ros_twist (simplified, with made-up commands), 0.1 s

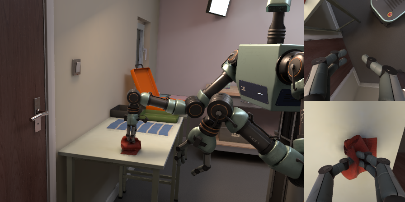R 579 -339 56, -1 -2 -100, 34 94 -2, 2, tips 0 -8 141, 12 11 144, -12 11 144. L 447 231 167, 24 -32 -91, -65 65 -40, 36, tips 0 27 145, 12 -26 146, -12 -26 147. Base. Camera 707 1039 538, -16 -97 -19, -99 15 5

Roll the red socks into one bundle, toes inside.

right_twist: {linear: {x: 0.047, y: 0.120, z: 0.035}, angular: {x: -0.87, y: 0.22, z: 0.13}}
right_gripper: {position: 0.000}
right_thumb: {thumb_x: 0.000, thumb_y: 0.009, thumb_z: 0.001}
right_index: {index_x: 0.000, index_y: 0.000, index_z: 0.000}
right_middle: {middle_x: 0.000, middle_y: 0.000, middle_z: 0.000}
left_twist: {linear: {x: 0.001, y: 0.005, z: -0.002}, angular: {x: 0.00, y: 0.00, z: 0.00}}
left_gripper: {position: 0.036}
left_thumb: {thumb_x: 0.000, thumb_y: 0.000, thumb_z: 0.000}
left_index: {index_x: 0.000, index_y: 0.000, index_z: 0.000}
left_middle: {middle_x: 0.000, middle_y: 0.000, middle_z: 0.000}
cmd_vel: {linear: {x: 0.000, y: 0.000}, angular: {z: 0.00}}
